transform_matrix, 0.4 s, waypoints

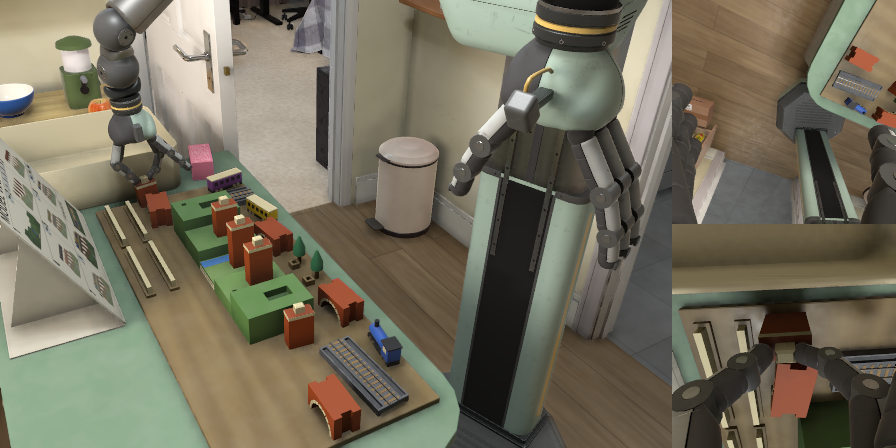R 378 -654 83, -6 2 -100, -95 31 6, 14, tips 0 -17 145, 23 92 138, 0 14 145, -23 92 138. L 562 252 444, 0 0 -100, 0 -100 0, 126, tips 0 76 145, 23 -74 147, 0 -74 147, -23 -74 147. Base. Camera 1055 432 729, -66 -54 -53, -65 76 2
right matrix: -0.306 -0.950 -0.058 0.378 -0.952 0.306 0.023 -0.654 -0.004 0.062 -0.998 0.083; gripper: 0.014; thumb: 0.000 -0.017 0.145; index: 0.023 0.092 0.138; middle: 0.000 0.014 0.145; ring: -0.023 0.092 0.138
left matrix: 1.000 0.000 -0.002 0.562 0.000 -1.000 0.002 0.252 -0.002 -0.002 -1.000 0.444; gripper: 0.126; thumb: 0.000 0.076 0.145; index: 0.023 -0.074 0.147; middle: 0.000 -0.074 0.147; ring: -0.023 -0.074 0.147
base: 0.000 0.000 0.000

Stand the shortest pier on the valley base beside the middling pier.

right matrix: -0.306 -0.950 -0.059 0.377 -0.952 0.306 0.023 -0.654 -0.004 0.063 -0.998 0.096; gripper: 0.000; thumb: 0.000 -0.001 0.138; index: 0.023 0.085 0.142; middle: 0.000 -0.006 0.137; ring: -0.023 0.085 0.142
left matrix: 1.000 0.000 -0.002 0.563 0.000 -1.000 0.001 0.252 -0.002 -0.001 -1.000 0.444
